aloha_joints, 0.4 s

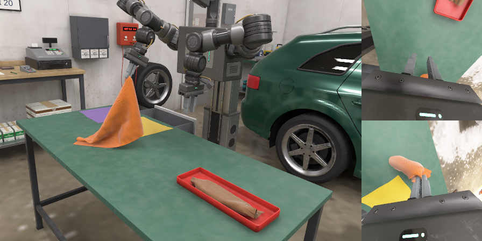R joints 121 7 -112 112 -69 -5 -67, 545 -63 1157, 47 0 -88, 87 -17 46, 3. L joints 108 42 -112 123 -70 6 81, 445 260 1051, 0 -8 -100, 100 2 0, 29. Torso joints 829. Base. Camera 1283 1091 1389, -66 -69 -31, -73 68 5
[1.880, 0.742, -1.956, 2.152, -1.220, 0.113, 1.408, 0.26, 2.114, 0.123, -1.949, 1.953, -1.205, -0.084, -1.163, 0.03, 0.829, 0.000, 0.000, 0.000]

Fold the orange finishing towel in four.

[1.882, 0.744, -1.956, 2.156, -1.220, 0.113, 1.409, 0.26, 2.276, -0.024, -1.936, 2.040, -1.211, -0.112, -1.028, 0.05, 0.829, 0.000, 0.000, 0.000]
